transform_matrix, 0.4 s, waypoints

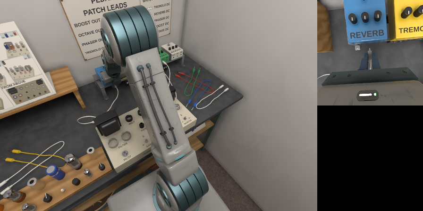R 649 3 102, 36 3 -93, 6 -100 -1, 11. Base. Head -30 50. Camera -10 111 666, 56 -32 -76, -50 -87 0
matrix: 0.930 0.059 0.362 0.649 0.053 -0.998 0.026 0.003 0.363 -0.005 -0.932 0.102; gripper: 0.011
base: 0.000 0.000 0.000
head: -0.522 0.866

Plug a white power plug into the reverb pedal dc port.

matrix: 0.931 0.058 0.362 0.652 0.053 -0.998 0.026 0.003 0.362 -0.005 -0.932 0.103; gripper: 0.000
